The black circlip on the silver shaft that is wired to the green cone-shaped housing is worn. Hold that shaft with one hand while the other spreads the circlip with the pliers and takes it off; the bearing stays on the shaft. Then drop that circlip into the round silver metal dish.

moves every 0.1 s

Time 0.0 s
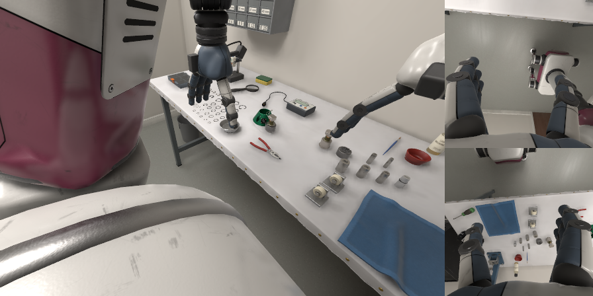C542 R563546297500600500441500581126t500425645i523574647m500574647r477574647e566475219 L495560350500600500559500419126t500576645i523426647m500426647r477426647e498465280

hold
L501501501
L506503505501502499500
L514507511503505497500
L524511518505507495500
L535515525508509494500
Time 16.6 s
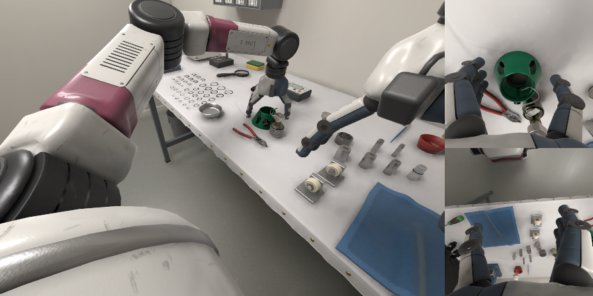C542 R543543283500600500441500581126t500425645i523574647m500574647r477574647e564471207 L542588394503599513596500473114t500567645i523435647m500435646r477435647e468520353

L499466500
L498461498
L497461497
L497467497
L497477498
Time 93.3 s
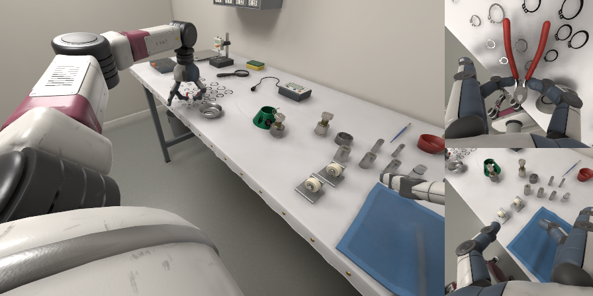C542 R570552287507563577600498492066t500457645i523600631m500541647r477600631e586478175 L468589421498600499600502500019t500523628i523416643m500487631r477420645e430533352

R503495500495493497500e502501496 L509476497
R503494500494492496500e503502496 L512471496501501500500
R503494501494491496500e508507497 L514470494502502499500
R503495501494491496500e515515498 L517471489503504498500
R504494500493491496500e520521499 L522474482506508497500
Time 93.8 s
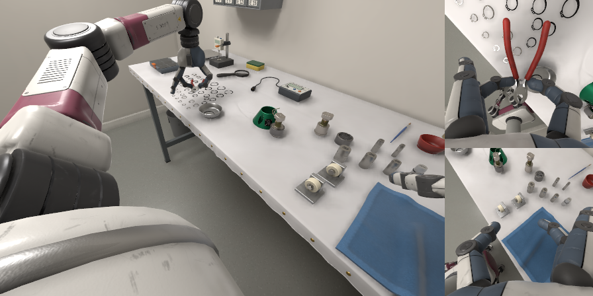C542 R571549287500571571599492508066t500457645i523600631m500541647r477600631e589481173 L476574417500600504600500495019t500523629i523416643m500487631r477420645e430529351

R503494500493491496500e521523501 L524479476508512496500
R503493500494490497500e519522502 L525484472509514494500
R503494500494490497500e515519505 L524489471510514493500
R503494500494491496500e510513506 L524492472510514493500
R503495501493491496500e505507509 L523494472510515494500
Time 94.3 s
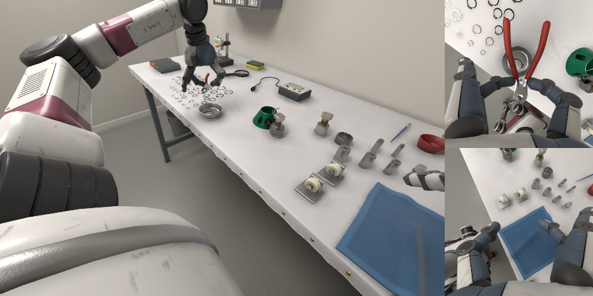C542 R573546287493579561596488526066t500457645i523600631m500541647r477600631e598491175 L489567402514597521595493469019t500523629i523416643m500487631r477420645e419534347

R503494501493491496500 L523494472510515494500
R502494501494491496500 L522494472510515494500
R503494501494491496500 L522494473509515493500
R503494501494491496500 L523494473509515493500
R503494501494491496500 L523494472509514493500
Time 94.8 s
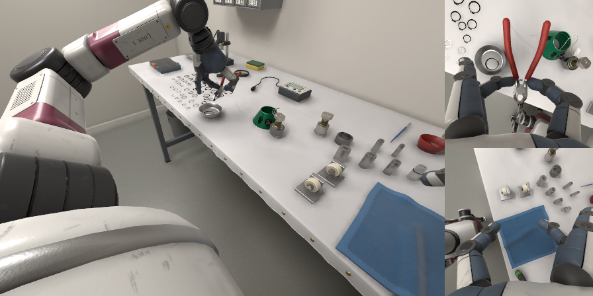C542 R574543287490586550588485544066t500457645i523600631m500541647r477600631e599493180 L501564387532589532582491443019t500523629i523416643m500487631r477420645e413539344

R503494500493491496500 L523494471510514493500
R503495500493492496500 L524495471510515492500
R503494501494492496500 L524496471508515492500
R503494501494491496500 L524496470508515492500
R503494501493491496500 L525496469508515491500
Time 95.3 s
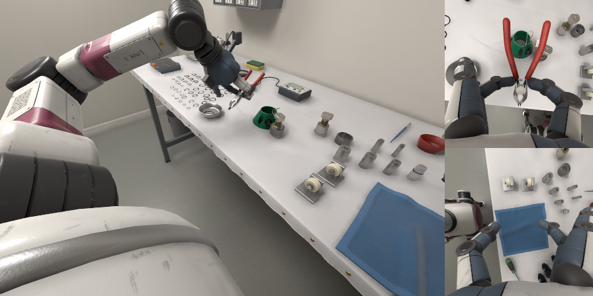C542 R576540287489592537579485560066t500457645i523600631m500541647r477600631e598492187 L515561371553577535562493422019t500523629i523416643m500487631r477420645e410543342

R503494501493491496500 L526497469507515490500e495502498
R502494501494491496500 L527497469507515490500e497500499
R502495500494491496500 L527498468506515490500e499501500
R503495501494492496500 L528499468505515489500
R503494502494491496500 L528500468505514488500
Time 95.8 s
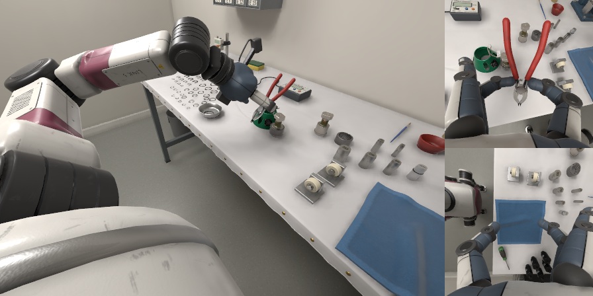C542 R578537287491597524567488573066t500457645i523600631m500541647r477600631e595491194 L530560354575561526538494408019t500523629i523416643m500487631r477420645e409543342

R502493501493491496500 L528500466504514488500
R502494500493491496500 L529500465503515488500
R503496502494491496500 L530502466502515488500
R503496502494491496500 L530502466502515488500
R502495502494492496500 L530502467502515487500
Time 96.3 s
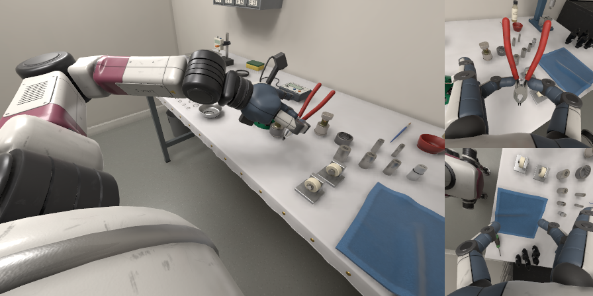C542 R579534287495599511552494585066t500457645i523600631m500541647r477600631e591491202 L546559335591542507510494401019t500523628i523416643m500487631r477420645e414540345

R501495503494492496500 L530503467501514487500
R501496505493491496500 L531503466501514488500
R500499510494492497500 L531503466502515488500
R498501514495494497500 L531504466501515487500
R496504515497496498500 L531506466500514487500e538523514
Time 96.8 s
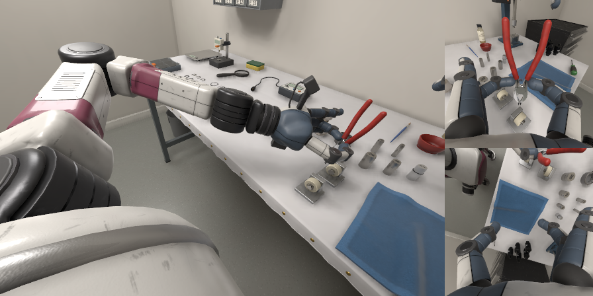C542 R579533292500600500540500592066t500457645i523600631m500541647r477600631e585491213 L562560315596520482482497402019t500523628i523416643m500487631r477420645e430537352

R495505513 L530508466500513488500e538534511
R498503507 L528510470500511489500e535541507
L525510474500508490500
L523513477499506491500
L521513479498505492500
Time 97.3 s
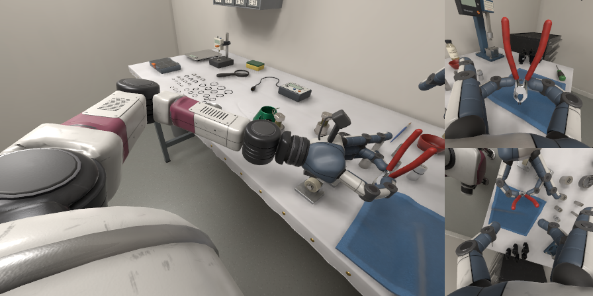C542 R578534295500600500540500592066t500457645i523600631m500541647r477600631e583492217 L575565300594503466466502406019t500523628i523416643m500487631r477420645e448557355

L515511483498504494500
L510507488499503495500
L505504495
R500501500
L500500500
